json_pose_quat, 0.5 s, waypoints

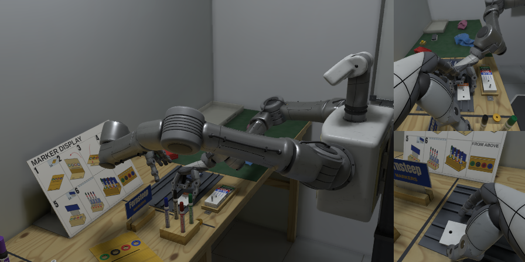R 628 92 36, -4 54 -84, 100 7 -1, 39, tips 12 12 134, 17 89 135, 7 47 80, -11 43 71. L 621 221 209, -47 -17 -87, -35 94 0, 104, tips 9 10 133, 25 -112 135, 7 -113 135, -11 -113 131. Base. Camera -184 1319 916, 48 -79 -39, -86 -50 -3
{"right": {"position": [0.628, 0.092, 0.036], "rotation": [0.210, -0.655, -0.700, -0.191], "gripper": 0.039, "thumb": [0.012, 0.012, 0.134], "index": [0.017, 0.089, 0.135], "middle": [0.007, 0.047, 0.080], "ring": [-0.011, 0.043, 0.071]}, "left": {"position": [0.621, 0.221, 0.209], "rotation": [0.253, 0.170, -0.951, 0.046], "gripper": 0.104, "thumb": [0.009, 0.010, 0.133], "index": [0.025, -0.112, 0.135], "middle": [0.007, -0.113, 0.135], "ring": [-0.011, -0.113, 0.131]}, "base": [0.000, 0.000, 0.000]}

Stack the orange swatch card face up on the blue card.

{"right": {"position": [0.627, 0.103, 0.015], "rotation": [0.208, -0.663, -0.692, -0.193], "thumb": [0.013, 0.012, 0.134], "index": [0.017, 0.090, 0.135], "middle": [0.007, 0.047, 0.079]}}
